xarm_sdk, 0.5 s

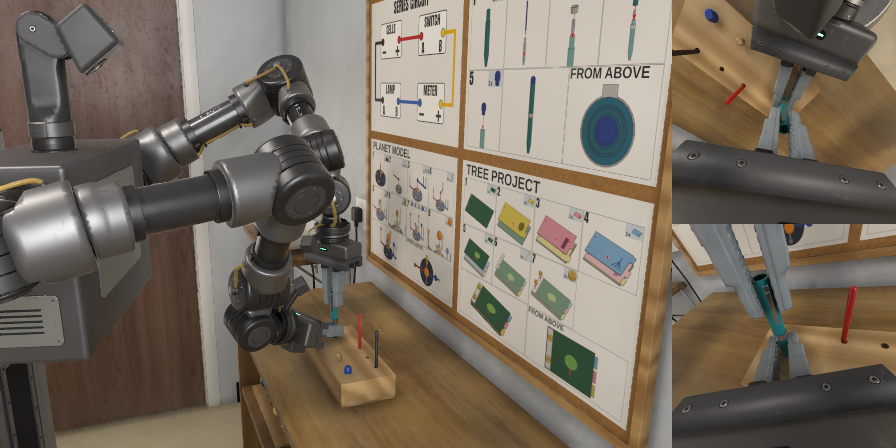R 483 145 61, 74 58 -34, 62 -78 0, 12. L 483 145 126, 0 0 -100, -68 73 0, 13. Camera 424 -907 540, 6 97 -24, 100 -7 -1
right.set_servo_cartesian([482.9, 144.9, 60.9, 179.4, -69.8, 39.1])
right.set_gripper_position(91)
left.set_servo_cartesian([482.8, 145.1, 125.6, -179.8, 0.0, -137.0])
left.set_gripper_position(97)

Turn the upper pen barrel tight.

right.set_servo_cartesian([482.9, 144.5, 60.9, 180.1, -69.9, 38.3])
right.set_gripper_position(0)
left.set_servo_cartesian([483.2, 145.1, 126.0, -179.9, 0.0, -162.6])
left.set_gripper_position(212)
